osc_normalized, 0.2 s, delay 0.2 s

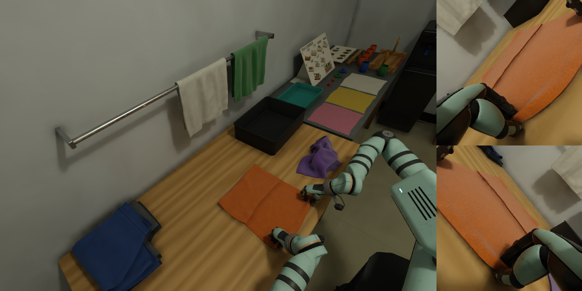R 514 -116 794, 7 1 -100, 98 18 7, 12, tips 12 24 105, 18 48 106, 3 49 105. L 514 126 795, 7 -1 -100, -98 16 -7, 5, tips 13 -29 105, 18 -45 106, 4 -47 106. Base. Camera 387 491 1644, 54 -50 -68, -73 -68 -9

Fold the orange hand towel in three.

[0.015, 0.000, 0.002, 0.000, 0.000, 0.000, 1.00, 0.000, 0.021, 0.001, 0.000, -0.017, -0.004, 0.000, -0.016, 0.001, 0.014, -0.006, -0.002, 0.000, 0.000, 0.000, 1.00, 0.000, -0.031, -0.007, -0.005, 0.032, -0.007, 0.000, 0.006, -0.007, 0.000, 0.000, 0.000]
